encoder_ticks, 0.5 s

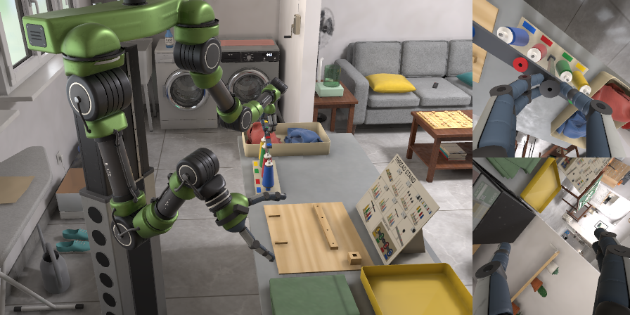R joints 6 5 138 4 -106 -76, 540 -168 1293, 62 61 -50, -20 74 65, 126, tips 0 -75 146, 12 74 147, -12 74 147. L joints 87 32 69 -35 -82 -118, 54 830 1068, 1 0 -100, -86 50 -1, 23, tips 0 20 145, 12 -20 146, -12 -20 147. Torso joints 825. Base. Camera 904 -1007 1932, -43 78 -45, 88 48 0
2119,2109,3618,2089,841,1178,126,0,-75,146,12,74,147,-12,74,147,3035,2410,2829,1650,1120,710,23,0,20,145,12,-20,146,-12,-20,147,825,0,0,2048

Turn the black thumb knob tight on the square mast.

2119,2109,3617,2089,842,1179,126,0,-75,146,12,74,147,-12,74,147,3068,2352,2924,1847,1281,313,7,0,10,142,12,-12,144,-12,-10,144,825,0,0,2048
